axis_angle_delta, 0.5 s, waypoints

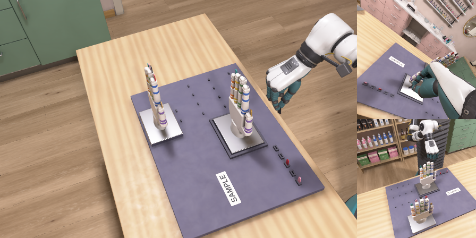R 508 -367 1050, 5 0 -100, 97 -25 4, 0, tips 14 42 124, 18 53 125, 7 43 66, -10 41 58, -21 40 53. Base. Camera 1007 100 1783, -26 -60 -76, -87 49 -9

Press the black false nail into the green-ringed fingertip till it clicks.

position: 3.7 -6.3 9.1; rotation: 0.05 -0.45 -0.89 5.5; thumb: 0.6 1.9 -0.7; index: 0.2 -1.8 -0.9; middle: 0.0 0.1 -0.3; ring: -0.1 0.1 -0.1; little: 0.0 0.1 -0.2
base: 0.0 0.0 0.0
